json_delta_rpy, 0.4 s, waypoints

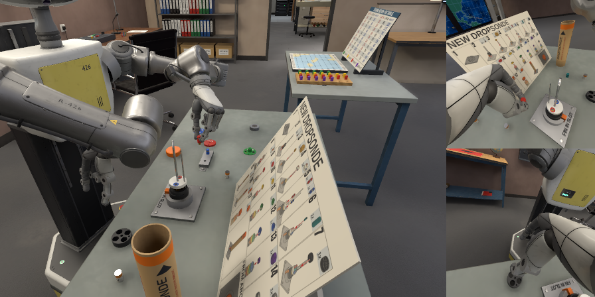R 456 -274 163, -9 -35 -93, -97 24 0, 40, tips 12 12 134, 17 89 136, 7 47 80, -11 44 71. L 571 17 193, -10 -36 -93, -95 32 -2, 0, tips 17 -38 134, 17 -61 135, 7 -48 68, -11 -46 60. Base. Camera 933 -574 566, -38 77 -52, 90 43 -1

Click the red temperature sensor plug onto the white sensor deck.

{"right": {"position": {"x": -0.1, "y": -0.8, "z": -0.2}, "grip": 0.39, "thumb": {"thumb_x": -0.3, "thumb_y": 0.1, "thumb_z": 0.0}, "index": {"index_x": 0.0, "index_y": 0.1, "index_z": 0.0}, "middle": {"middle_x": 0.0, "middle_y": 0.0, "middle_z": 0.1}, "ring": {"ring_x": 0.0, "ring_y": 0.0, "ring_z": -0.5}}, "left": {"position": {"x": -33.0, "y": -53.0, "z": -32.5}, "rotation": {"roll": -0.2, "pitch": -0.6, "yaw": 26.0}, "thumb": {"thumb_x": 3.0, "thumb_y": -24.1, "thumb_z": -9.2}, "index": {"index_x": 4.5, "index_y": 23.1, "index_z": -10.0}, "middle": {"middle_x": 0.0, "middle_y": 0.1, "middle_z": -0.2}, "ring": {"ring_x": 0.0, "ring_y": 0.0, "ring_z": -0.1}}}
